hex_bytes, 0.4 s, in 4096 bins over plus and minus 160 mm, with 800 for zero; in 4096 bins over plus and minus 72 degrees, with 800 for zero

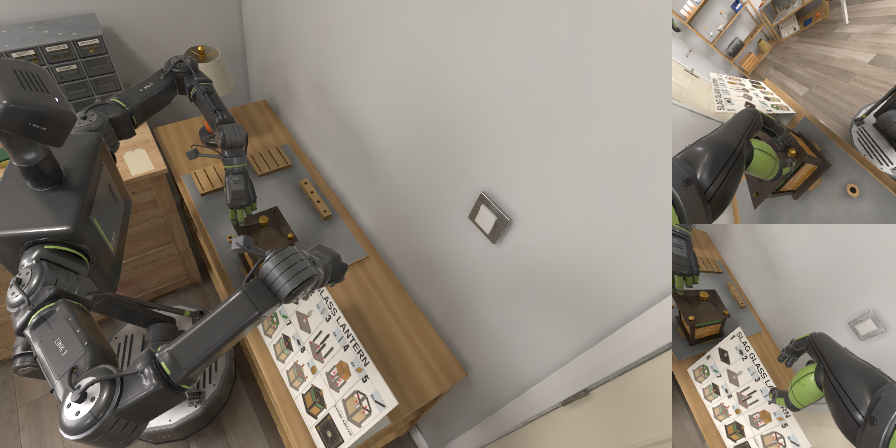R 11 697 400, 0 100 1, 51 -1 86, 41, tips 15 19 124, 24 75 126, 6 75 125, -10 41 66, -22 39 59. L -206 908 727, -1 100 1, -26 -1 97, 18, tips 14 -30 124, 23 -63 126, 6 -64 125, -9 -40 65, -22 -39 59. Base. Camera 1130, 6 78 62, 100 -8 0

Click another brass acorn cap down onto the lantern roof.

80080080080080080091B8008008008008008008008008008008008008008008007F37F982E8067FD807CCD8008008008017F47FE800800800800800800800800800800800800
